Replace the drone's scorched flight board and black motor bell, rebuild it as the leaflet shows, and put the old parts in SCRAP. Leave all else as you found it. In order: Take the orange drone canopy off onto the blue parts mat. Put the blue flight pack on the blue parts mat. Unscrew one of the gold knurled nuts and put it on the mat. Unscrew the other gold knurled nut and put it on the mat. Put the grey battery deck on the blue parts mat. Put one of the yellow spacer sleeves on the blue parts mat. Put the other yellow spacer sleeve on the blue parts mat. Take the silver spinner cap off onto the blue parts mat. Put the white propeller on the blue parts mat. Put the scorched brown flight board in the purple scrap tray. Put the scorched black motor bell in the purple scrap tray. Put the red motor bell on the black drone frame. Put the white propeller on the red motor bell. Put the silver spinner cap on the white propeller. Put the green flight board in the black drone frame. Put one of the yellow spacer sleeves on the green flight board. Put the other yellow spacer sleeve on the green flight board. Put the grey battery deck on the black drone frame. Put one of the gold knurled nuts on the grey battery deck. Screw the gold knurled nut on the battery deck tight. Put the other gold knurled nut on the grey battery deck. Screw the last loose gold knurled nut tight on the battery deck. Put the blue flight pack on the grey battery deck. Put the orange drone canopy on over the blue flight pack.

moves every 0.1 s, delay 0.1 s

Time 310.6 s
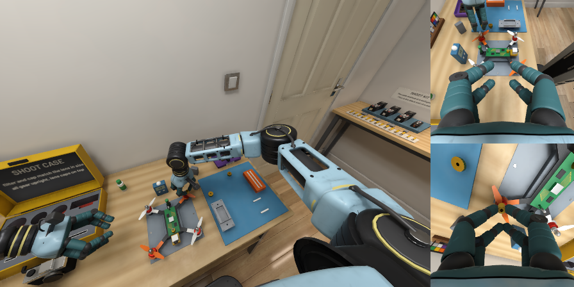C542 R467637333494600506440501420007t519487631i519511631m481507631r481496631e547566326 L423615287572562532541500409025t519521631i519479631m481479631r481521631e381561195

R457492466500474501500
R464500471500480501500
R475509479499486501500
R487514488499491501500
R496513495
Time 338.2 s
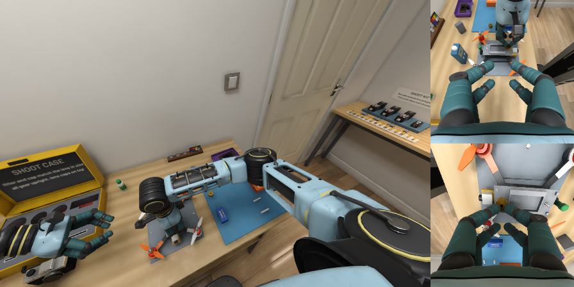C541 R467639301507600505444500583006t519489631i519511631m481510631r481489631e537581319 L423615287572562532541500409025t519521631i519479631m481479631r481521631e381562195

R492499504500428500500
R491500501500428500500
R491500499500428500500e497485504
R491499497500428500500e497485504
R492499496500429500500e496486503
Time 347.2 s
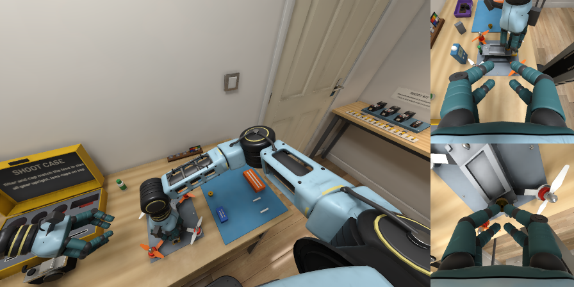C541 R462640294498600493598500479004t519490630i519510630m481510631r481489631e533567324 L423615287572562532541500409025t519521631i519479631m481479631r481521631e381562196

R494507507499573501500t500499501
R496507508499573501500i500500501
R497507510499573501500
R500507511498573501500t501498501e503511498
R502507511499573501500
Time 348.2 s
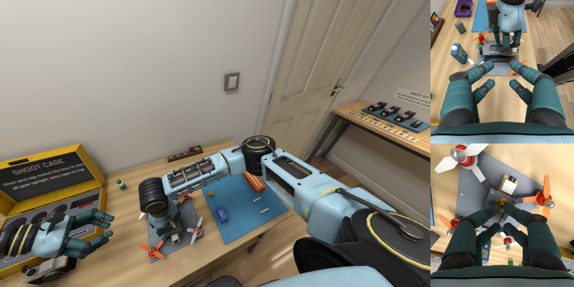C541 R460640302495600506427501431004t519490631i519510631m481510631r481489631e535574322 L423615287572562532541500409025t519521631i519479631m481479631r481521631e381562195

R513507503501573501500e503515495
R513507500501573500500t501498501i500502501e503517494
R512508498501573500500e503519493
R512507495501573500500e503520492
R510507493501573500500e503520491
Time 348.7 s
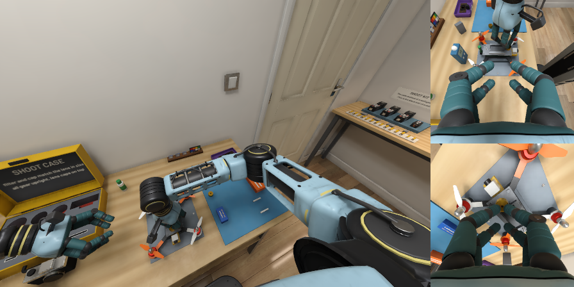C541 R465640303503600507406500533004t518490631i519510631m481510631r481489631e536580320 L423615287572562532541500409025t519521631i519479631m481479631r481521631e381562195

R509507491501574499500e502521490
R507507490500574499500t501497501e501521489
R504507489500573499500
R502507489500573499500i500502501
R499507489500573498500
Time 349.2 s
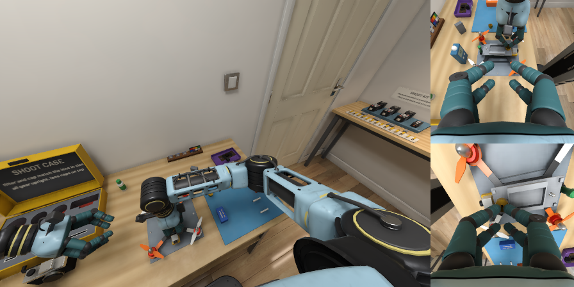C541 R467640299507600501486500599004t519490631i519510631m481510631r481489631e538588317 L423615287572562532541500409025t519521631i519479631m481479631r481521631e381562195

R497507490500573498500i500503501
R495507491499573498500t500497501e499520484
R494506493499569499500
R495502496499549499500i500503501
R498498498499526499500
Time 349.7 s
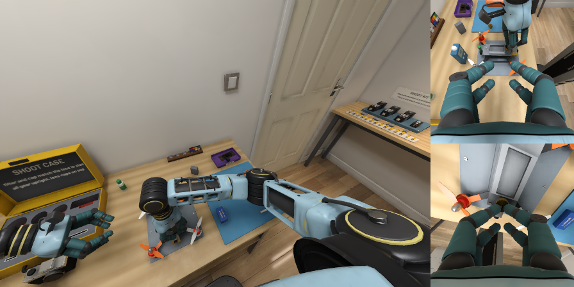C541 R466640295504600494581500559004t519490631i519510631m481510631r481489631e538597311 L423615287572562532541500409025t519521631i519479631m481479631r481521631e381562196

R500497499
Rt500499500
Rt500502499i500499500
hold
hold
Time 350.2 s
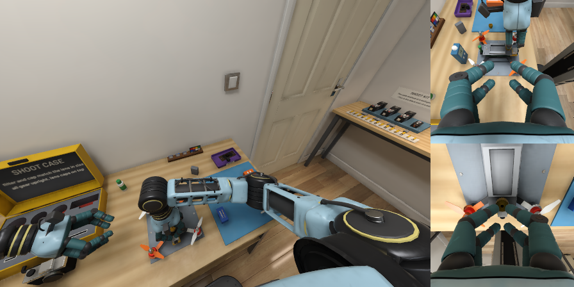C541 R465639294504600492592500540009t519488632i519512632m481510631r481489631e538598309 L423615287572562532541500409025t519521631i519479631m481479631r481521631e381561195

R504500502500476500500
R507500504500452500500
R508500507501434500500e499480516
R508499508500430500500e499478517
R506499510500429500500e499478515
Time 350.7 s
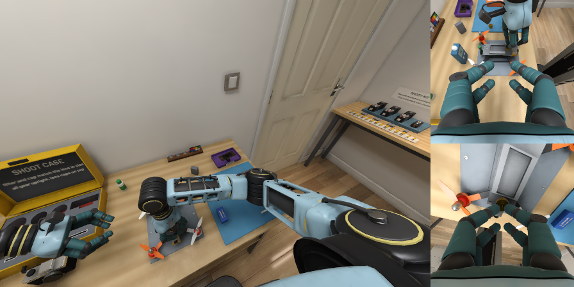C541 R467640295507600494565500576006t519489631i519511631m481510631r481489631e538595311 L423615287572562532541500409025t519521631i519479631m481479631r481521631e381562195

R503499510500429500500e499479513
R501500510500428500500e498480512
R499500510500428500500e498481511
R497499509500428500500e498482509
R495499508500429500500e498482508
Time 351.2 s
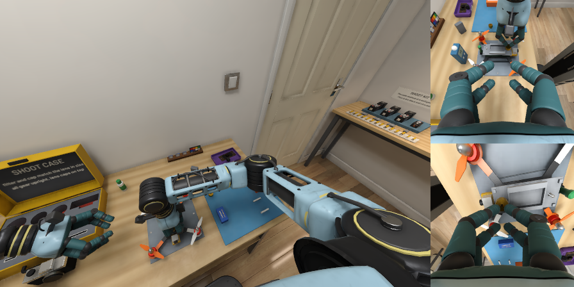C541 R468639300508600504463500593006t519489631i519511631m481510631r481489631e537585317 L423615287572562532541500409025t519521631i519479631m481479631r481521631e381561195

R493499506500429500500e497483507
R491500504500429500500e497483507
R491499502500428500500
R491499500500428500500
R491499497500428500500
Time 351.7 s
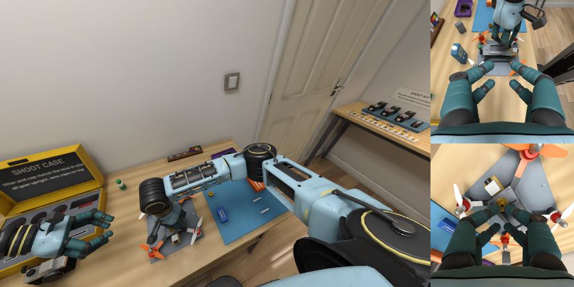C541 R464639303501600509401500510006t519489631i519511631m481510631r481489631e536578321 L423615287572562532541500409025t519521631i519479631m481479631r481521631e381561195

R492500495500429500500
R493500493500429500500
R494500492500428500500e498488503
R496499490500428500500e498487503
R498499490500428500500e498488503
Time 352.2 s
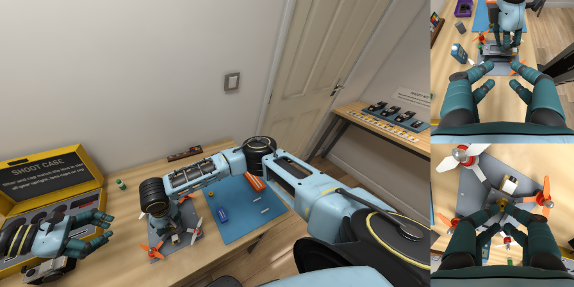C541 R460640301493600505445500417006t519489631i519511631m481510631r481489631e535573322 L423615287572562532541500409025t519521631i519479631m481479631r481521631e381561195

R501499489500429500500e498491502
R503500489500429500500e499491502
R505499490500428501500
R507500491500428500500
R509500493500428500500
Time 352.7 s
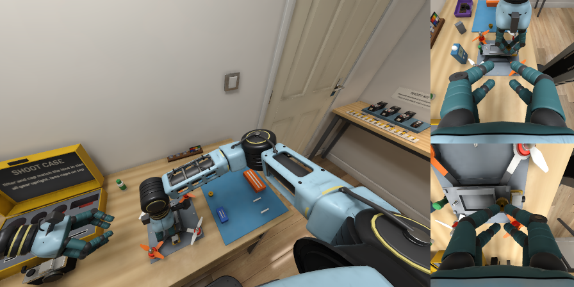C541 R460639296493600496549500413006t519489631i519511631m481510631r481489631e534568323 L423615287572562532541500409025t519521631i519479631m481479631r481521631e381561195

R511500494500429500500
R511499496500429500500
R511500498500432501500
R508504499500452500500e497496500
R505508500500479500500
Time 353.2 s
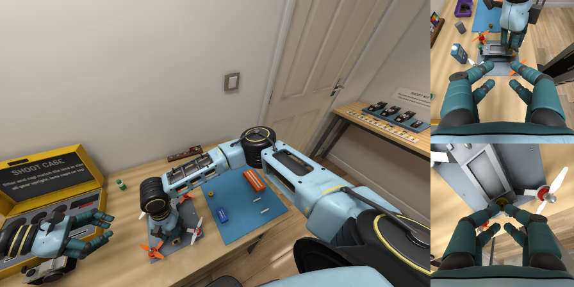C541 R464640294500600491600500502006t519489631i519511631m481510631r481489631e533566323 L423615287572562532541500409025t519521631i519479631m481479631r481521631e381562195

R499507500500517500500
R495506500500546500500
R493506501499565500500t500499501i500499499
R492506503499571500500i500498499e501509498
R493506505498573500500e501509498
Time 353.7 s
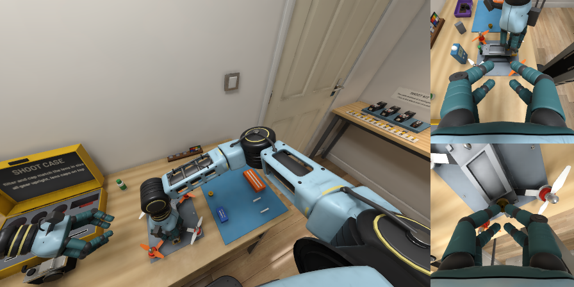C541 R462640294498600493598501479006t519490630i519512631m481510631r481489631e533567324 L423615287572562532541500409025t519521631i519479631m481479631r481521631e381562196

R494506507498573500500t500499502e501509498
R496506508498573500500i500497499
R498506509499573500500t500498502
R500506510499574501500i500496499
R502506510499574501500t500497502
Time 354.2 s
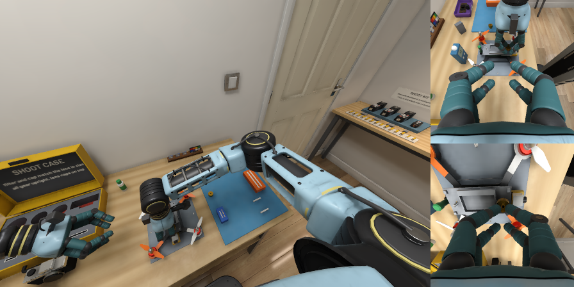C541 R459640298492600499527501404005t518491630i519512631m481510631r481489631e534570323 L423615287572562532541500409025t519521631i519479631m481479631r481521631e381562195

R504506509498573501500e504514497
R506506509499573501500i500495499e503512497
R508507508499573501500t500497502i500495498e504513497
R510507506500574502500e504515496
R511507504500574502500e505517495
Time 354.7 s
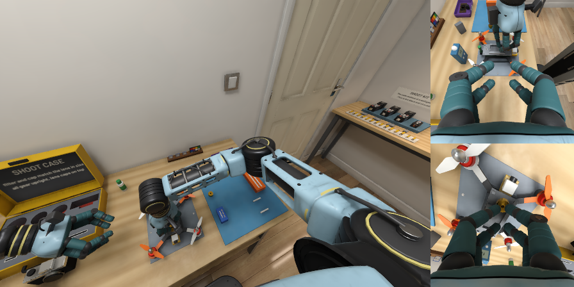C541 R460640302495600506427501431005t518490631i519512632m481510631r481489631e534574322 L423615287572562532541500409025t519521631i519479631m481479631r481521631e381562195

R512507502500573501500i500495498e504518494
R512507500500573501500t501497502e504518494
R512507498501573501500
R511507496501573501500
R510507494501573500500i500495498
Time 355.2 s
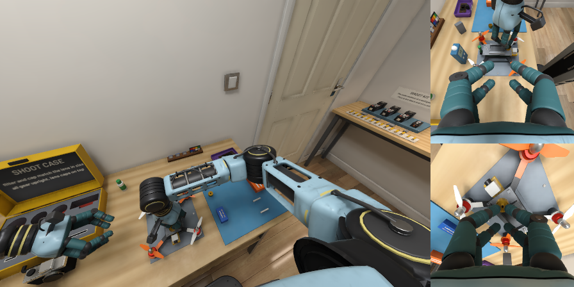C541 R465640303503600507406501533005t519490631i519511631m481510631r481489631e536581320 L423615287572562532541500409025t519521631i519479631m481479631r481521631e381562195

R508507492501574500500
R506507490501574499500e502520488
R504507489501573499500e501520488
R502507489501573499500e501520487
R500507489501573499500
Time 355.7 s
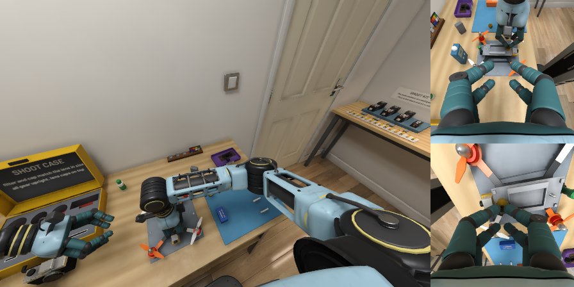C541 R467640299508600500486501599005t519490631i519510631m481510631r481489631e537589316 L423615287572562532541500409025t519521631i519479631m481479631r481521631e381562195

R497507490500573499500
R495507491500573498500
R494506493499569498500
R496502496499549498500e498512488
R498498498500526499500
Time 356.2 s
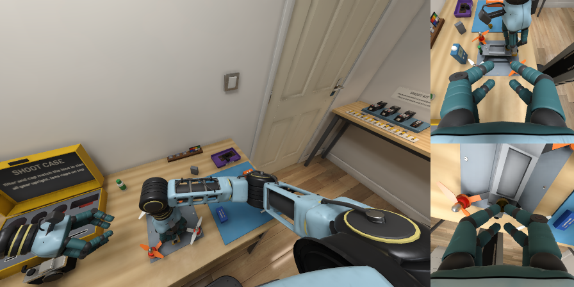C541 R465640295504600493580501560005t519490631i519511631m481510631r481489631e538598309 L423615287572562532541500409025t519521631i519479631m481479631r481521631e380562196

R500497499t500496501i500497499
Rt500498500i500502501
Rt500501499i500503501
Rt500503499i500503501
Ri500502501
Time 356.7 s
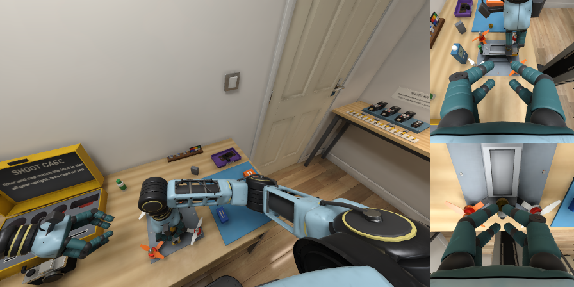C541 R465640294503600493592500540005t519487632i519508630m481510631r481489631e538599307 L423615287572562532541500409025t519521631i519479631m481479631r481521631e381561195

R502500500500497500500
R504500502500476500500
R507500504500453500500
R508500507500436500500
R508500508500430500500e499479517
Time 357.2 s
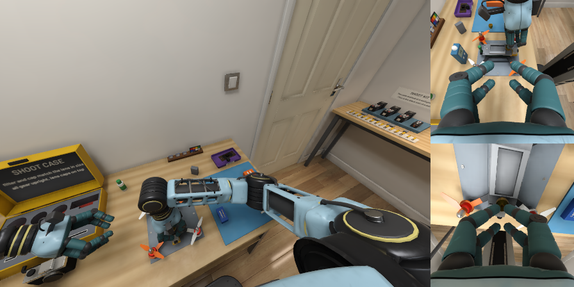C541 R466640295505600494579500561005t519489631i519510631m481510631r481489631e538598309 L423615287572562532541500409025t519521631i519479631m481479631r481521631e381562195

R506500509500429500500e499478517
R504499510500429500500e498478515
R500499510500429500500e497479513
R498499510500428500500e497480511
R496500509500428500500e497481510
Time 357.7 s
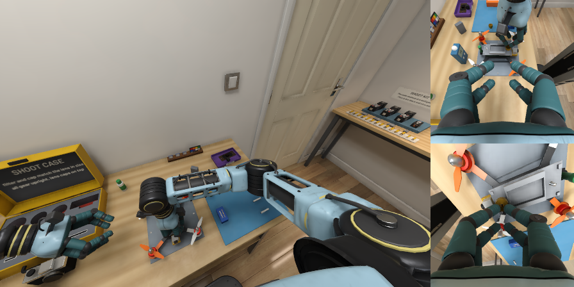C541 R468640299508600502484500599005t519489631i519510631m481510631r481489631e538588316 L423615287572562532541500409025t519521631i519479631m481479631r481521631e381561195

R495500508500428500500e498481509
R494500506500429500500
R492499504500429500500
R491499502500429500500
R491499500500428500500
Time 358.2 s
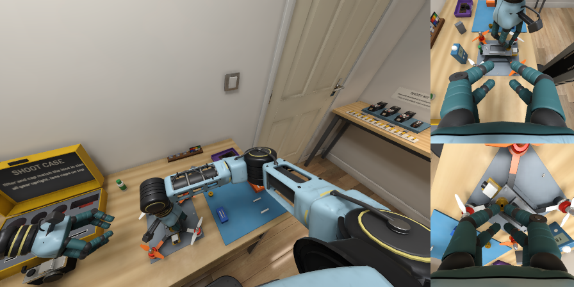C541 R465640302503600508405500531005t519489631i519510631m481510631r481489631e537581320 L423615287572562532541500409025t519521631i519479631m481479631r481521631e381562195

R491499497500428500500
R492499495500428500500e497485505
R493499493500429501500e497484505
R494500491500429501500e497486504
R496500490500429500500
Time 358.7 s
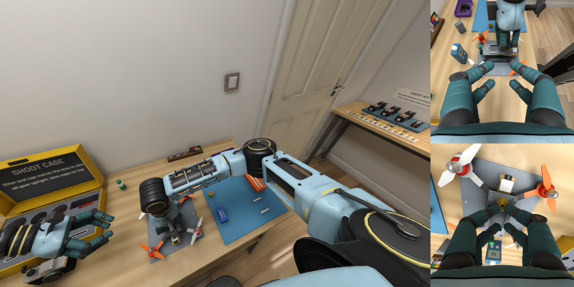C541 R460640301494600506428500430005t519489631i519510631m481510631r481489631e535574322 L423615287572562532541500409025t519521631i519479631m481479631r481521631e381561195

R498499490501428500500
R501499490501428500500
R503499489500428500500
R506500490500429500500
R507500491500429500500
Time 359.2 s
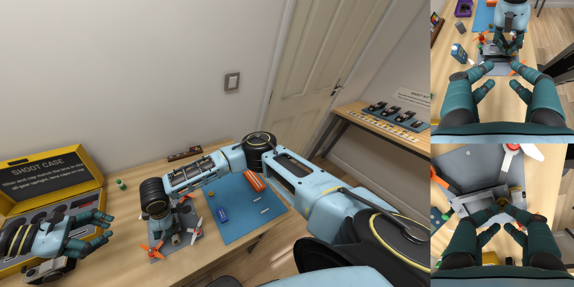C541 R459639297492600498529500404005t519489631i519510631m481510631r481489631e535570323 L423615287572562532541500409025t519521631i519479631m481479631r481521631e381561195

R509500493500428500500
R510499494500428500500e497491501
R511499496500428500500e497490501
R511500498500432500500e498492501
R508505499500453500500e498497500
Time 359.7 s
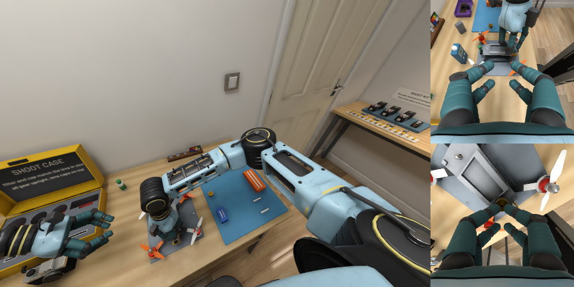C541 R463640294498600492598500481005t519489631i519510631m481510631r481489631e534567323 L423615287572562532541500409025t519521631i519479631m481479631r481521631e381562195

R504509500500480500500
R499507500500517500500
R495507500499546500500
R492507501499564500500
R491507503499571500500
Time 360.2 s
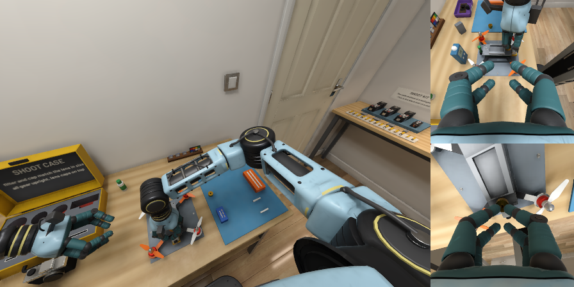C541 R463640294500600492600500499005t519490631i519511631m481510631r481489631e533567324 L423615287572562532541500409025t519521631i519479631m481479631r481521631e381562196

R492507505499573500500e502510498
R494507507498573501500e503508499
R496507509498573501500t500499500e505510499
R497507510499573501500
R500507511499573501500
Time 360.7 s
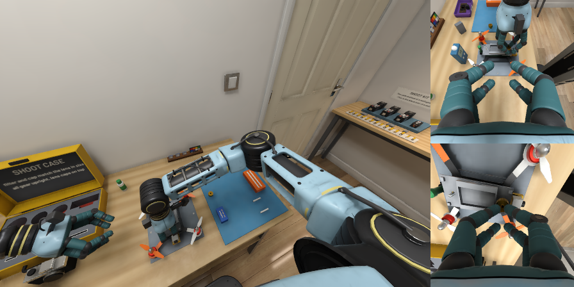C541 R459640297493600497547501412005t518490631i519510631m481510631r481489631e534570323 L423615287572562532541500409025t519521631i519479631m481479631r481521631e381562196

R502506511499573501500
R504506511499573501500t500500501
R506506510500573501500i500501502
R508506509501574501500e503511497
R509506508501574501500e503512496
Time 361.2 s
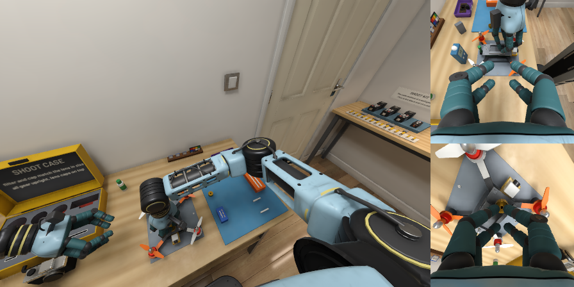C541 R460641301494600504444500417005t518488631i519509630m481510631r481489631e535575322 L423615287572562532541500409025t519521631i519479631m481479631r481521631e381562196

R511506506501573501500t501501500
R512506504501573500500i500503503
R513506501501573500500t501502499i500504503
R513506499501573500500
R512506497501573499500e502518492
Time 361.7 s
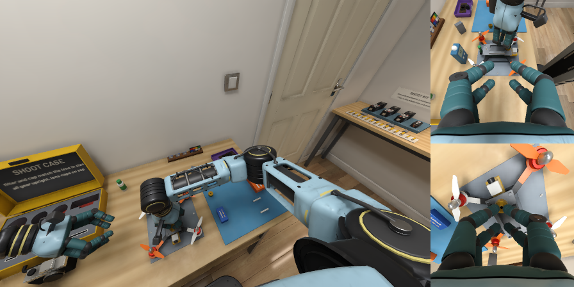C541 R464641303501600507401500512004t519488632i519509630m481510631r481489631e536581320 L423615287572562532541500409025t519521631i519479631m481479631r481521631e381562196

R511506495501574499500t500503499i500505503e501518491
R509506494501574498500i500506503e500518490
R508506492501573498500
R506505491500573498500i500509504
R504505491500573499500i500511504
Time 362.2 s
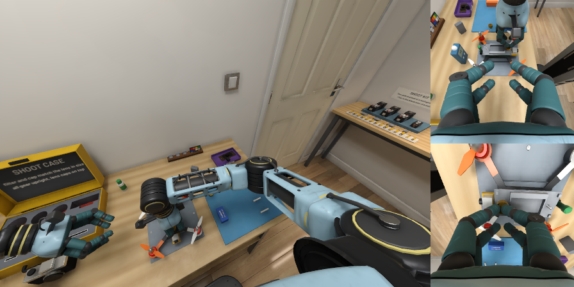C541 R467641300507600503464500593000t519489631i519506630m481510631r481489631e538589316 L423615287572562532541500409025t519521631i519479631m481479631r481521631e381562196

R502505491500574499500i500512505
R500505491500574498500t500499500i500514505e500521483
R497505492499574498500i500515505e499519483
R496504494499569498500i500517505
R498500496500549499500i500518506
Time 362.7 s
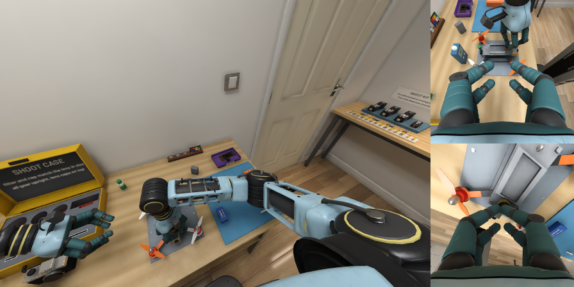C541 R466641295505600494567501575000t519490631i519504629m481510631r481489631e538598309 L423615287572562532541500409025t519521631i519479631m481479631r481521631e381562196

R501496498500526499500i500520506
R503495499i500519506
Ri500515504
Ri500496499
Ri500489497
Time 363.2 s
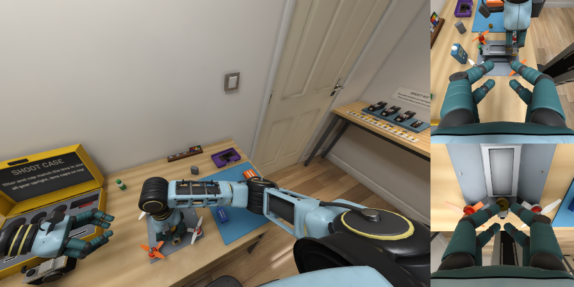C541 R465640294503600492592500540017t519489631i519523635m481510631r481489631e538601306 L423615287572562532541500409025t519521631i519479631m481479631r481521631e381562195

Ri500488496
R501500500500497500500t500494500i500498497m500506500r500494500
R504500502500478500500t500487500i500510499m500514500r500487500
R506500504500457500500
R507499506500442500500t500492500r500491500e500480518
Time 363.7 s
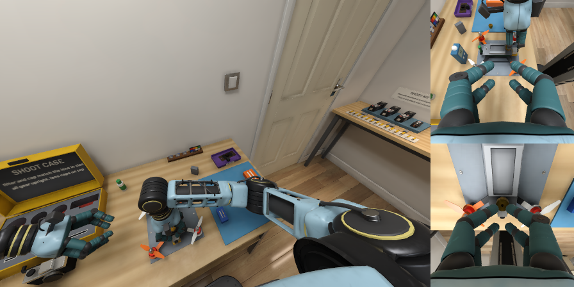C541 R466640294504600492588500547015t519484631i519516631m481515631r481485631e538600306 L423615287572562532541500409025t519521631i519479631m481479631r481521631e381562195

R507499507500436500500e500471524
R506499508500435500500e499470523
R505499509500435501500e500475518
R502499509500435501500e499480513
R500499509500435501500e499482510
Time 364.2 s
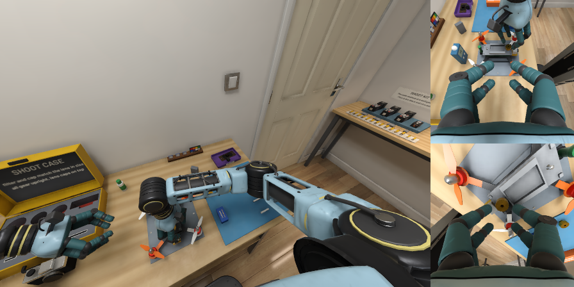C541 R468639298508600499515500599032t519476631i519524632m481524631r481476631e538590315 L423615287572562532541500409025t519521631i519479631m481479631r481521631e381561195

R498499509500435500500e498482509
R497499508500435500500e498483508
R495499507500435500500e496484507
R494499505500435500500e497484507
R492499504500435500500e497488505
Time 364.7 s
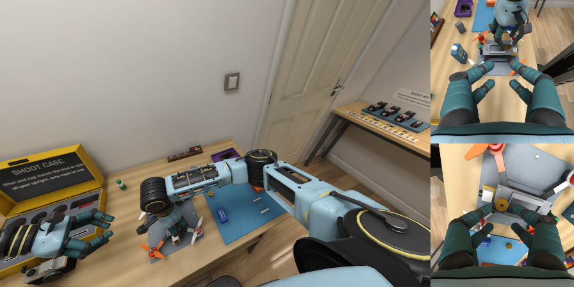C541 R467639302505600506425500567032t519476631i519524632m481524631r481476631e537582319 L423615287572562532541500409025t519521631i519479631m481479631r481521631e381562195

R492499502499435500500e498492503
R491499500499434500500e498491503
R492499498500434500500
R492499496500435500500
R493499495500439500500
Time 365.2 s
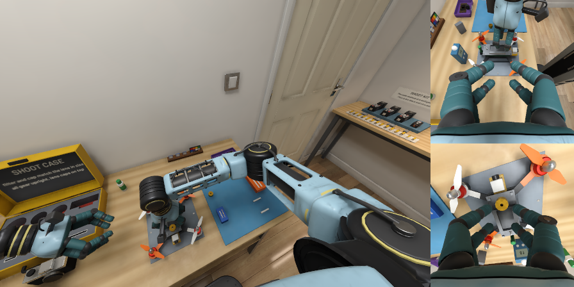C541 R462639303498600507404500473032t519476631i519524632m481524631r481476631e536577321 L423615287572562532541500409025t519521631i519479631m481479631r481521631e381561195

R496499496500457500500
hold
R501500499500493500500
hold
hold
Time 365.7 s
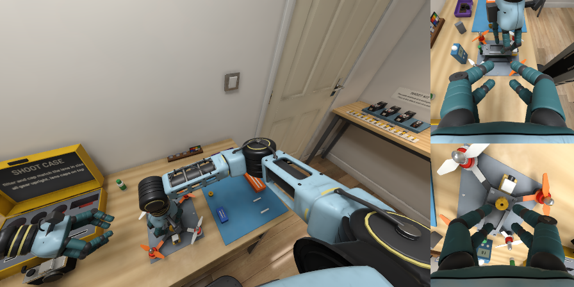C541 R460639301495600505434500425032t519476631i519524632m481524631r481476631e535575322 L423615287572562532541500409025t519521631i519479631m481479631r481521631e381562195

R502504499500499501500
R502509499
R502512499500499501500
R502511500
hold
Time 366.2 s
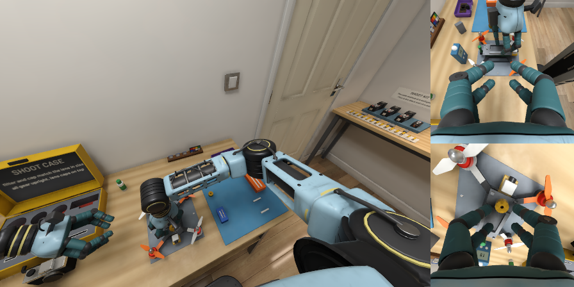C541 R460642301494600505435500424032t519476631i519524632m481524631r481476631e536576321 L423615287572562532541500409025t519521631i519479631m481479631r481521631e381562195

hold
hold
Rt500505500i500494499m500494500r500505500
hold
Ri500494500r500505500
Rt500505500i500495500m500494500r500505500
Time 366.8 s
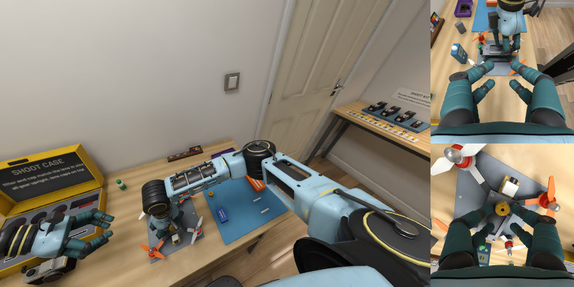C541 R460643301494600505435500424026t519479631i519521631m481521631r481479631e536577321 L423615287572562532541500409025t519521631i519479631m481479631r481521631e381562195

Rt500505500i500501500m500494500r500505500
Rt499500500i500501500r500505500
Rt500499500m500494500r500505500
Rm500494500r500505500
Rm500494500r500505500
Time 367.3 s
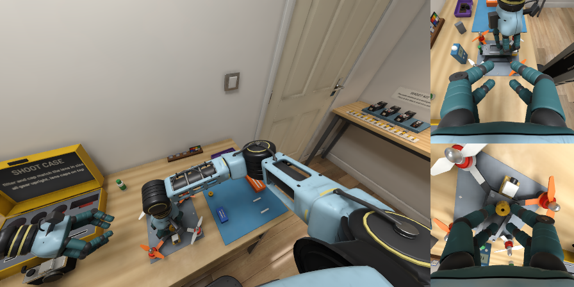C541 R460643301494600505435500424023t518482631i519521632m481513631r481485631e536577321 L423615287572562532541500409025t519521631i519479631m481479631r481521631e381562195

Rm500494500r500505500
Rm500494500r500505500
Rr500505500
Rt500501500i500497499m500498499r500502499
Rt500512495i500480492m500483490r500517490
